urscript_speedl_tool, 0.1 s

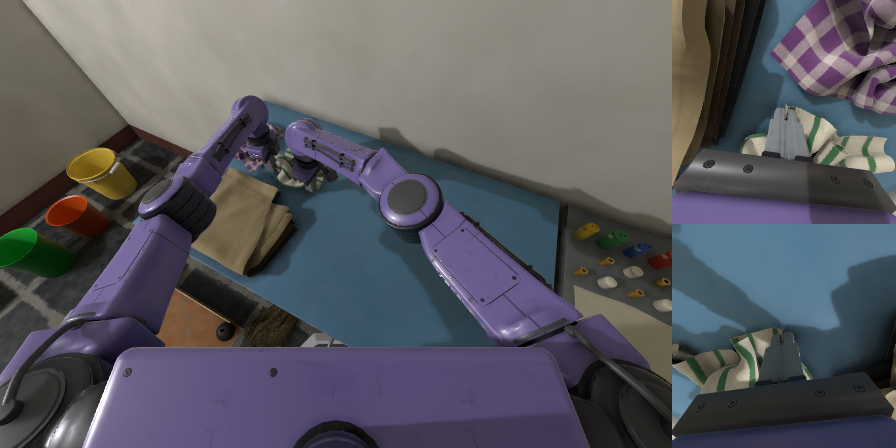R -79 612 490, -2 100 8, -50 6 -86, 3. L -214 613 572, 4 100 4, 26 -5 96, 3. Base. Head 0 60. Camera 1434, 0 87 50, 100 0 0

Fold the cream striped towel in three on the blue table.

speedl(in_tool([0.003, -0.029, -0.078, 0.01, 0.02, -0.32]), a=5) # right
rq_move(243) # right
speedl(in_tool([-0.002, -0.023, -0.081, -0.01, 0.00, 0.24]), a=5) # left
rq_move(253) # left
set_base([0.000, 0.000, 0.00])
set_head([0.00, 0.00])
